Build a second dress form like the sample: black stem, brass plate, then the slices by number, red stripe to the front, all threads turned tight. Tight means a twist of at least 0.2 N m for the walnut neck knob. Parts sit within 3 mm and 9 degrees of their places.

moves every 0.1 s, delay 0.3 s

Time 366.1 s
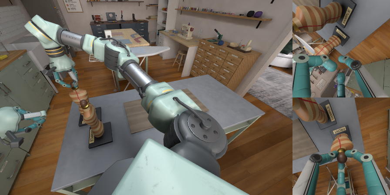C543 R408582365500600500415500553020t500484646i516510646m484510646e476541353 L397590316511577563487564424009t500500647i517491608m484490608e389581218 E441542

Rt500502499i496499498m504497498
R501499498500499500500t500499500i501500500m499500500
R501499498500498500500t500498500i502501500m498501500
R500499499500494500500t500497500i503502500m498502500
R500498499500486501500t500496500i504502500m497502500
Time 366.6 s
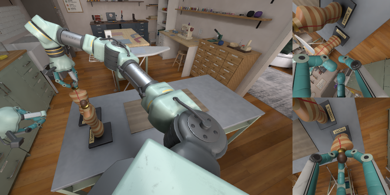C543 R408582365500600500415500552022t500483646i517510646m483510647e476541353 L397590316511577563487564424009t500500647i517491608m484490608e389581218 E441542

R499496499500473501500t500494500i504502500m496502500
R499496499501459501500i502501500m498501500
R500496499501446500500
R500497499501438500500
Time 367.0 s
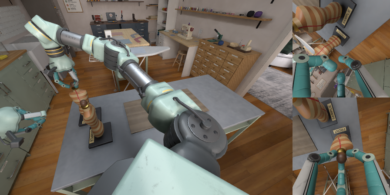C543 R408582365500600500410500544029t500479646i520512646m480512647e476541352 L397591316511577563487564424009t500500647i517491608m484490608e389581218 E441542

R501498498500433500500
R501499498500431500500
R501498498500431500500
R502498499501431500500
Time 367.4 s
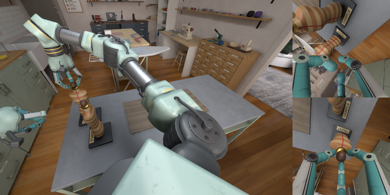C543 R408581366500600500402500481034t500475646i522513646m479513647e476538352 L397590316511577563487564424009t500500647i517491608m484490608e389581218 E441542

R501498498501432500500
R501499498501431500500
R501499498500431500500
R501498498500431500500
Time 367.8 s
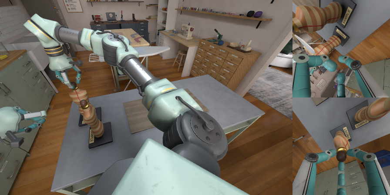C543 R408581366500600500448500415034t500475646i522513646m479513647e477535352 L397591316511577563487564424009t500500647i517491608m484490608e389581218 E441542

R501498498500432500500
R502499498501432500500
R502499498501431500500
R502498498501431500500
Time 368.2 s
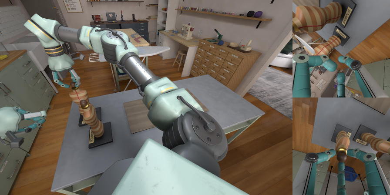C543 R408581366500600500537500407034t500475646i522513646m479513647e477532351 L397591316511577563487564424009t500500647i517491608m484490608e389581218 E441542

R501498498500431500500
R501499498500431500500
R501499498500431500500
R501499498500431500500
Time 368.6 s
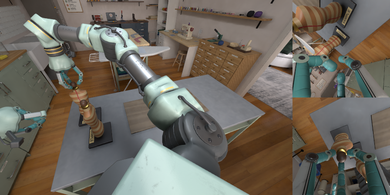C543 R408581366500600500594500465034t500475646i522513646m479513647e477530351 L397591316511577563487564424009t500500647i517491608m484490608e389581218 E441542

R501498498501431500500
R501498498500432500500
R501498498500431500500
R501498498500431500500
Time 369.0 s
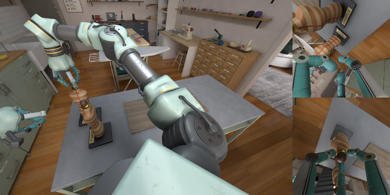C543 R408581366500600500593500536034t500475646i522513646m479513647e477529350 L397591316511577563487564424009t500500647i517491608m484490608e389581218 E441542

R501499498500431500500
R501499498501433500500
R501499498500443500500
R502499498500456500500t500504500i497498500m504497500
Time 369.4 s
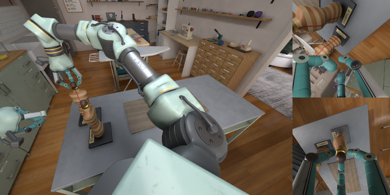C543 R408581366500600500537500593034t500475646i522513646m479513647e477527349 L397591316511577563487564424009t500500647i517491608m484490608e389581218 E441542

R502499498500475500500t500512500i490494500m510494500
Rt500511500
Rt500501499i498499499m503498498
R501499499t500504496i496497496m508495494
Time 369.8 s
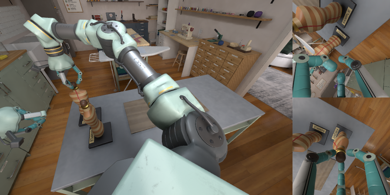C543 R408581366500600500472500596030t500477647i520512646m480511647e477526349 L397591316511577563487564424009t500500647i517491608m484490608e389581218 E441542

Rt500508495i492495494m512493492
R501498499500502500500m511493494
R501497498500511500500t500509496i492496496m511494494e495506499
R501497498500524500500t500510496i491496496m512493494
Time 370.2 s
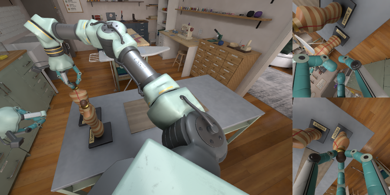C543 R408582366500600500468500595022t500480646i516509645m484509646e477526349 L397591316511577563487564424009t500500647i517491608m484490608e389581218 E441542

R501497498500542501500
R501498498500556501500t500506497i495499498m507494496
R501498498500564500500i494499497
R501498498500567500500t500507497i492498497m509492495
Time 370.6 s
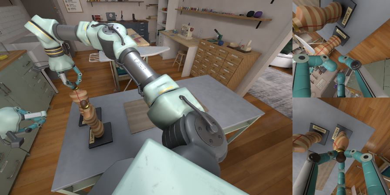C543 R408582366500600500484500599021t500481646i516508645m484510646e477528349 L397591316511577563487564424009t500500647i517491608m484490608e389582218 E441542

R501498498500567500500t500508496i491497496m511491494
R501498498500568500500t500509496i490497495
R501498498500568500500m511490493
R501497498500568500500
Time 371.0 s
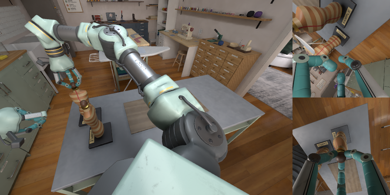C543 R408582366500600500556500583021t500481646i516508645m484510646e477529350 L397591316511577563487564424009t500500647i517491608m484490608e389582218 E441542

R501497498500567500500i491497496
R501497498500567500500
R501498498500568500500
R501498497500568500500
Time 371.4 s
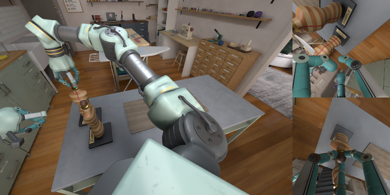C543 R408582366500600500600500506021t500482645i515509645m484510646e477530351 L397591316511577563487564424009t500500647i517491608m484490608e389582218 E441542

R500498497500568500500
R500498498500567500500e493509498
R500497498500567500500
R500498498500568500500
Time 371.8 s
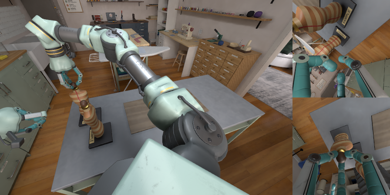C543 R408582366500600500573500432021t500482645i516509645m484510646e477531351 L397591316511577563487564424009t500500647i517491608m484490608e389582218 E441542

R500498498500568500500i489497495m511489493
R500498498500568500500
R500498498500567500500
R500498498500567500500
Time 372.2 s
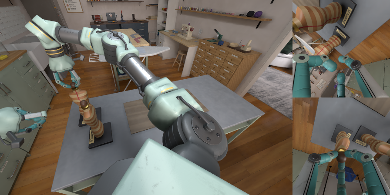C543 R408582366500600500501500400021t500482645i516509645m484510646e477534352 L397591316511577563487564424009t500500647i517491608m484490608e389582218 E441542

R500498498500567500500
R500498498500568500500
R500498498500568500500e493510497
R500498499500568500500i488499495m510490494
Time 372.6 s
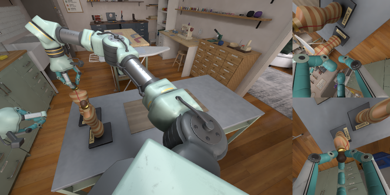C543 R408582366500600500428500430021t500482645i516509645m484509646e476536352 L397591316511577563487564424009t500500647i517491608m484490608e389582218 E441542

R500498499500568500500
R500498499500566500500
R500498499501556500500
R501498499501543500500
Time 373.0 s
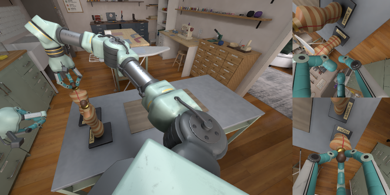C543 R408582366500600499400500505021t500481646i516508645m484508646e476539352 L397591316511577563487564424009t500500647i517491608m484490608e389581218 E441542

R501498499501526500500i490498496m511492494
hold
hold
hold
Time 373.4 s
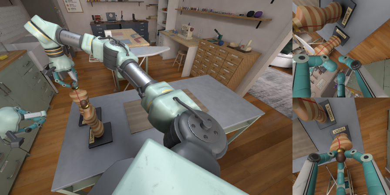C543 R408582366500600500419500558021t500481646i515509645m483508646e475540352 L397591316511577563487564424009t500500647i517491608m484490608e389581218 E441542

R501498499500499500500t500507497i493498497m509494495
R501498499500498500500t500502499i498499499m503498499
Rt500499500i501500500m499500500
R501498499500498500500t500498500i502501500m498501500
R502498499500494500500t500497500i503502500m497502500
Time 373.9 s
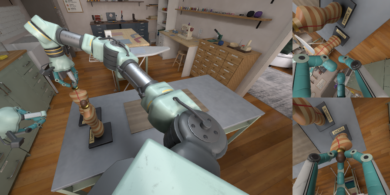C543 R408582366500600500420500561022t500480646i515509645m483508646e475540352 L397591316511577563487564424009t500500647i517491608m484490608e389581218 E441542

R502498499500487500500i502502500
R502497499500474500500
R502497498500462500500i501501500m498501500
R502497498500449500500t500499500i502501501m499502500
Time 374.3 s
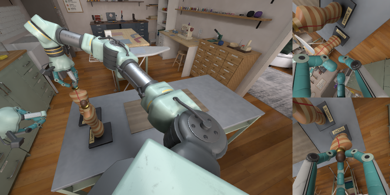C543 R408582366500600500418500557027t500477646i518510645m481509646e475540352 L397591316511577563487564424009t500500647i517491608m484490608e389581218 E441542

R502498498501441500500
R501499498500437500500i502501501
R501499498500435500500
R501499498500435500500t500499500
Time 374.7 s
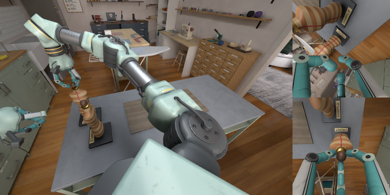C543 R408581366500600500401500513031t500476646i519511646m479511646e476538352 L397591316511577563487564424009t500500647i517491608m484490608e389581218 E441542

R501498498500435500500
R501498498500435500500i501500500
R501498498500435500500
R501499498500435500500
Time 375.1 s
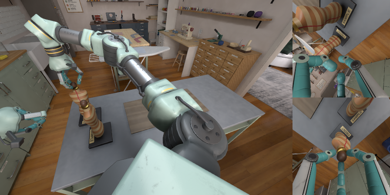C543 R408581366500600500426500432033t500475646i521512646m479512646e477535352 L397591316511577563487564424009t500500647i517491608m484490608e389581218 E441542

R501498498500435501500e496499498
R501498498500435500500
R502499498501435500500
R501499498501434500500
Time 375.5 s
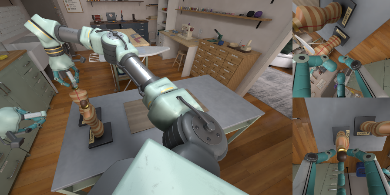C543 R408581366500600500486500401033t500475646i521512646m479512646e477533351 L397591316511577563487564424009t500500647i517491608m484490608e389581218 E441542

R501499498500434500500
R501498498500435500500
R501498498500435500500
R502498498500435501500
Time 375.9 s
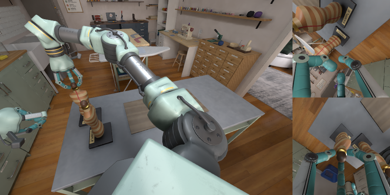C543 R408582366500600500568500427033t500475646i521512646m479512646e477532351 L397591316511577563487564424009t500500647i517491608m484490608e389582218 E441542

R502499498500435500500
R502499498500435500500
R501499498501435500500
R500498498500434500500
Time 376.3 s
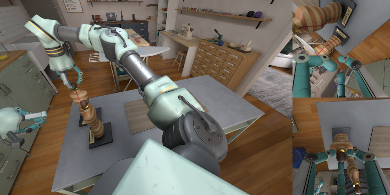C543 R408582366500600500599500486033t500475646i521512646m479512646e477530351 L397591316511577563487564424009t500500647i517491608m484490608e389582218 E441542

R501498498500434500500
R501498498500435500500
R501499498500435500500
R501499498500435500500
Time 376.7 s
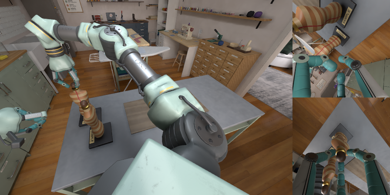C543 R408582366500600500580500560033t500475646i521512646m479512646e478529350 L397591316511577563487564424009t500500647i517491608m484490608e389582218 E441542

R501499498500436500500
R501498498500446501500
R502498498500458500500t500503500i497499500m503499500
R502499498500476500500t500511500i490495500m510495500
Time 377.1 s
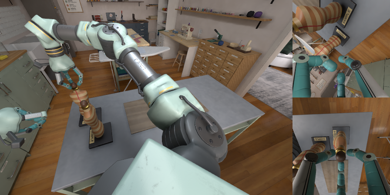C543 R408582366500600500504500600033t500475646i521512646m479512646e477527349 L397591316511577563487564424009t500500647i517491608m484490608e389582218 E441542

hold
R501499498t500500499i498499499m502499499
Rt500502497i496497496m505497496
Rt500507495i490493493m510494493
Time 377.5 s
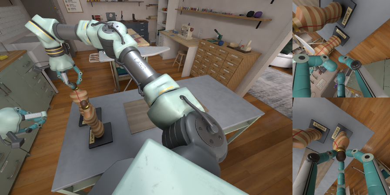C543 R408582366500600500467500594023t500481647i516510647m484510647e477526349 L397591316511577563487564424009t500500647i517491608m484490608e389582218 E441542

R501498498500502500500t500509496i489493494m511494494
R501497498501512500500
R501497498501524500500i490495495
R501497498500542501500m509495495
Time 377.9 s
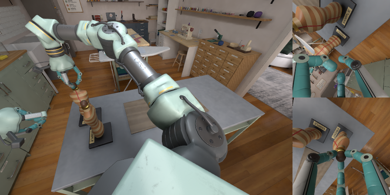C543 R408582366500600500467500594021t500480645i516509645m484508645e477527349 L397591316511577563487564424009t500500647i517491608m484490608e389582218 E441542

R501497498500555501500e495508500
R501497498500564501500
R501497498500567500500
R500497498500568500500
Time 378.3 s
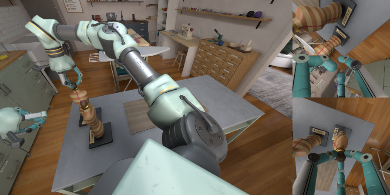C543 R408582366500600500508500600021t500480645i516509645m484508645e478527350 L397591316511577563487564424009t500500647i517491608m484490608e389582218 E441542

R500497498500568500500
R500497499500568500500
R501497499500568500500
R501497499500568500500i491493495m511494494
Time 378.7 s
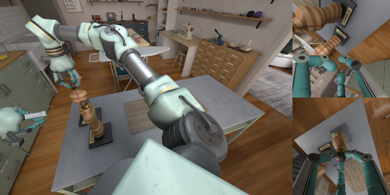C543 R408582366500600500578500563021t500481645i515510645m484509646e477529350 L397591316511577563487564424009t500500647i517491608m484490608e389582218 E441542

R501497499501568500500
R501497499501568500500
R501497499501568500500
R501497499500567500500
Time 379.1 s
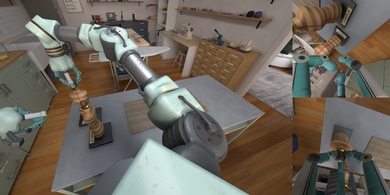C543 R408582366500600499599500487021t500481645i516510646m484510645e477530351 L397591316511577563487564424009t500500647i517491608m484490608e389582218 E441542

R501498499500567500500
R501497500500568500500e494511498
R502497499500568500500
R502497499500568500500i490493494m509493495
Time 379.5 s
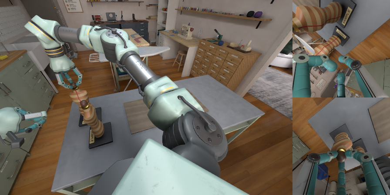C543 R408582366500600500559500419021t500481645i516510646m485510645e477532351 L397591316511577563487564424009t500500647i517491608m484490608e389582218 E441542

R502497499500568500500
R502498499500568500500
R502498499500568500500
R502497499500567500500
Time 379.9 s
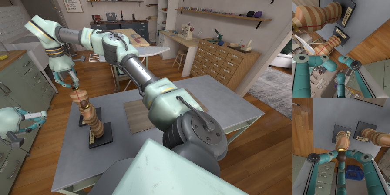C543 R408582366500600500481500402021t500481645i516509646m485510645e477535352 L397591316511577563487564424009t500500647i517491608m484490608e389582218 E441542

R502497499500567500500
R502497498500567500500
R502498498500568500500
R502498498500568500500
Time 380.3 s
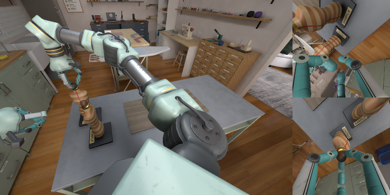C543 R408582366500600500422500438021t500481645i517509646m485509645e477536352 L397591316511577563487564424009t500500647i517491608m484490608e389582218 E441542

R501497498500566500500
R501497498500556500500
R501497498500544500500
R501497498500526501500t500505498i491495496m506494497
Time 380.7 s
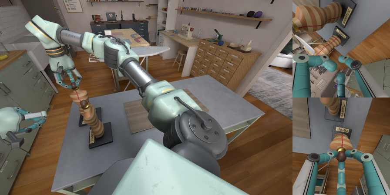C543 R408582366500600500403500524021t500481645i517509645m485509645e476539352 L397591316511577563487564424009t500500647i517491608m484490608e389582218 E441542

Rt500504499i493497497m503495498
Rt500504498
hold
Rm505497498
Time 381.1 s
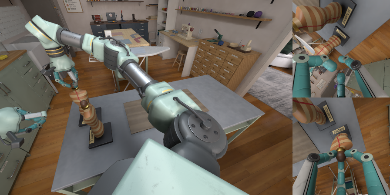C543 R408582366500600500420500559022t500480646i517509645m485509645e476540352 L397591316511577563487564424009t500500647i517491608m484490608e389582218 E441542

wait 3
R501497497
hold
hold
Rt500504499i495497498m504498498
R501497498500499500500t500501499i498499499m501499499
Rt500499500i501500500m499500500
R501497498500498500500t500498500i502501500m498501500
R502497497501494500500t500498500i502501500m498501500
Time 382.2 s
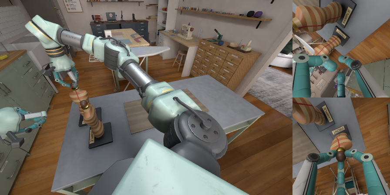C543 R408582366499600500420500560022t500480645i517509646m484508646e476540352 L397591316511577563487564424009t500500647i517491608m484490608e389582218 E441542

R502498497501487499500
R502499497501475499500
R502498497500463499500t500501500
R502498497500450500500t500501500
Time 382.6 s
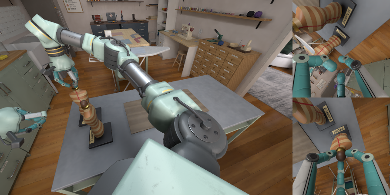C543 R408582366499600500418500558027t500478646i519510646m482509646e476540352 L397591316511577563487564424009t500500647i517491608m484490608e389582218 E441542

R501498498500441500500
R501499498500437500500
R501499498500435499500
R501499497500435499500
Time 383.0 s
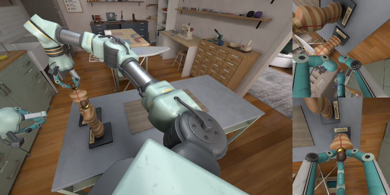C543 R408581366500600500402500522028t500478646i519511646m481509646e476538352 L397591316511577563487564424009t500500647i517491608m484490608e389582218 E441542

R501499497500435500500
R501498498500435500500
R502498498500435500500
R502498498500435499500e494497495
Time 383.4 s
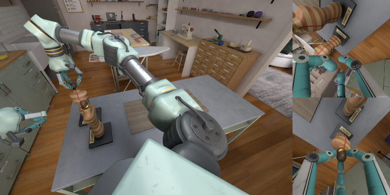C543 R408582365501600500420501440028t500478646i519511646m480509646e477535352 L397591316511577563487564424009t500500647i517491608m484490608e389582218 E441542

R501498498500435500500
R501499498500435500500
R501499498500434500500
R501499498500434500500
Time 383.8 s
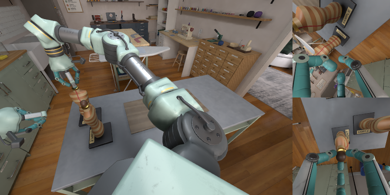C543 R408582365500600500476501403028t500478646i519511646m480509646e477533352 L397591316511577563487564424009t500500647i517491608m484490608e389582218 E441542

R501498498500435499500
R501498498500435500500
R501498498500435500500
R501499498500435500500
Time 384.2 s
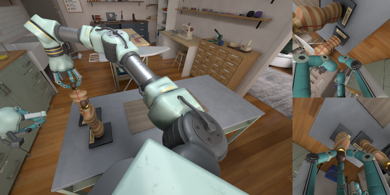C543 R408582365500600500561500421028t500478646i519511646m481509646e478531351 L397591316511577563487564424009t500500647i517491608m484490608e389581218 E441542

R502498498500435500500
R502498498500435500500t500499500i501501500m498502500
R501498499500434500500t500498500i502501500
R501499498500435500500t500498501
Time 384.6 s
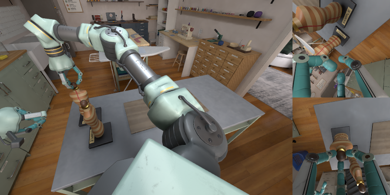C543 R408582365500600500597500477028t500478646i519511646m481509646e478529351 L397591316511577563487564424009t500500647i517491608m484490608e389581218 E441542

R501499498500435500500i501501501m499502501
R501499498500435500500t500499501
R501498498500435500500i501501500
R501498498500435500500
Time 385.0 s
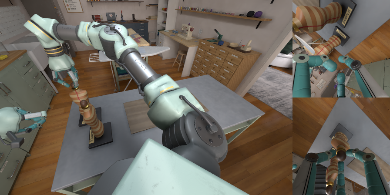C543 R408581366500600500585500552031t500476646i521511646m479511646e478528350 L397591316511577563487564424009t500500647i517491608m484490608e389581218 E441542

R501498498500436500500
R501499498500445499500
R501499498500458500500t500505500i497498501m504498500
R501499498500476500500t500512500i490495501m510494500
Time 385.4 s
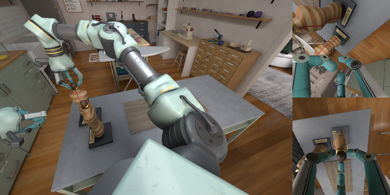C543 R408581365500600500523500597034t500475647i521512646m478513647e478526350 L397591316511577563487564424009t500500647i517491608m484490608e389581218 E441542

Ri490494500
Rt500503499i496498498m505497498
Rt500505496i493496495m509495494
Rt500506495i491495493m510494493
